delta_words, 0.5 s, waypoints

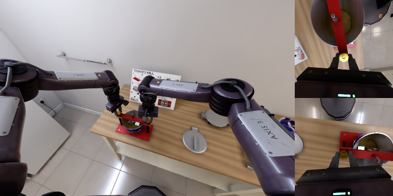R 6 573 369, 0 100 0, -99 0 10, 28. L -195 574 431, 0 100 1, -54 0 -84, 27. Base. Head 4 45. Camera 735, 0 71 71, 100 0 0

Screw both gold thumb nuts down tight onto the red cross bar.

R down 1 ccw 10 open 10 L right 1 ccw 10 open 11 B500500500
